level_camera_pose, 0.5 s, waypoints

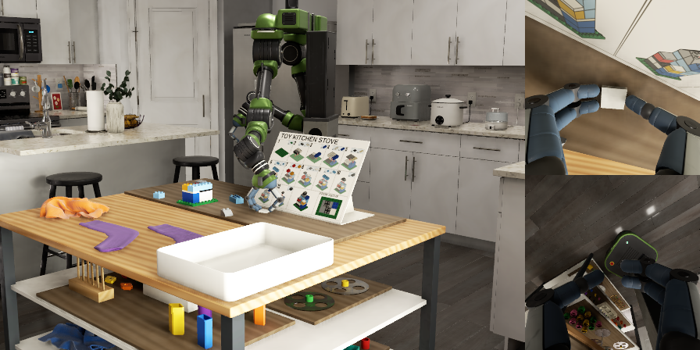R -111 415 3288, 0 100 0, 94 0 35, 21, tips 0 -19 129, 12 18 131, -12 18 131. L 7 527 2210, 0 100 0, 90 0 -43, 32, tips 0 25 129, 12 -24 130, -12 -24 131. Base. Camera 1410, 0 18 98, 100 0 0
R472604999500600500594500535021t500500500i500500500m500500500 L502632802500600500590500457032t500500500i500500500m500500500 B500500500

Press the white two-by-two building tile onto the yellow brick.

L502632802500600500590500457018t500492498i500506499m500506499
